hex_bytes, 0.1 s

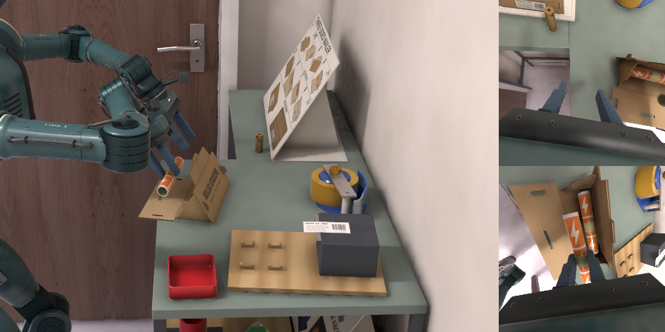R -154 821 1607, 53 84 -8, 83 -54 -13, 22. L -131 840 1825, 58 81 -10, -16 0 -99, 55. Base. Camera 904, 1 45 90, 100 -3 0

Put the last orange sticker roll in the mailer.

8797F0854800800800DA7800800800800800800806800800800
